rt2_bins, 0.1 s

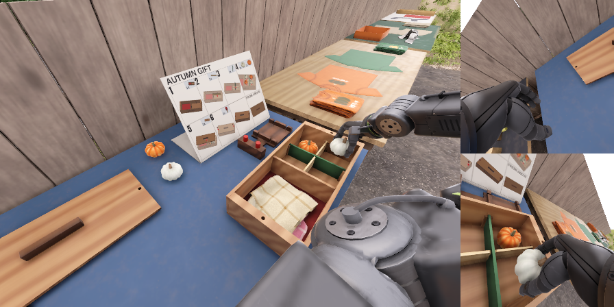R 230 -621 96, 3 -2 -100, 75 -66 3, 64, tips 13 3 105, 20 81 107, 5 79 106, -9 36 47, -18 35 43. L 281 457 192, 0 0 -100, -92 -40 0, 44, tips 13 -11 105, 17 -67 105, 3 -68 105, -11 -68 102, -24 -70 92. Base. Head -40 43. Camera 113 -54 487, 56 -47 -68, -64 -76 0

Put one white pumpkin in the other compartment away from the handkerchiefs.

0 128 128 127 128 128 128 100 128 128 128 128 128 128 128 128 128 128 128 128 128 128 128 128 128 128 128 128 128 114 128 128 128 128 128 128 128 128 128 128 128 128 128 128 128 128 128 128 128 128
